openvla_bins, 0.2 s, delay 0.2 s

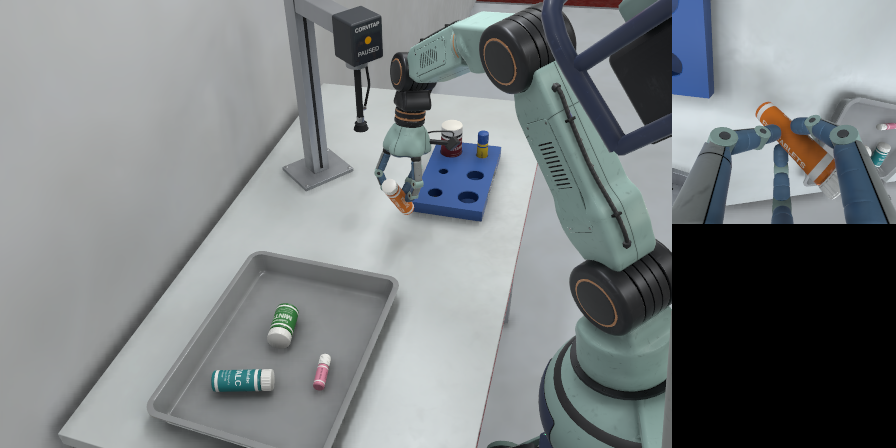R 137 -65 1368, -4 89 45, -60 34 -73, 19, tips 0 -12 141, 19 6 144, -20 7 145. Camera 950, -8 -78 -63

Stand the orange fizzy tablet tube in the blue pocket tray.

142 116 146 113 130 153 8 128 128 128 128 128 128 128 128 127
